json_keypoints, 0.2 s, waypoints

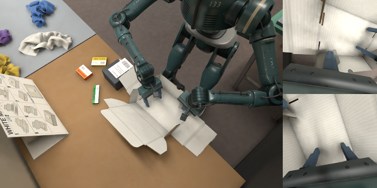R 478 21 17, 6 25 -97, 97 -23 0, 70. L 430 171 49, -6 -26 -96, -10 -96 27, 0. Base. Camera 856 346 1001, -33 -35 -88, -65 76 -7
{"right": {"points": [470.6, -9.1, 132.9, 434.1, 30.7, 16.8, 521.3, 10.4, 16.9]}, "left": {"points": [437.0, 203.2, 164.5, 428.8, 161.9, 51.7, 430.7, 181.0, 46.3]}, "base": [0.0, 0.0, 0.000]}

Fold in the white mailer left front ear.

{"right": {"points": [470.6, -10.7, 122.2, 434.2, 28.2, 5.7, 521.4, 7.6, 6.1]}, "left": {"points": [423.5, 191.4, 155.4, 414.5, 149.9, 42.7, 416.4, 169.1, 37.3]}, "base": [0.1, 0.1, 0.000]}
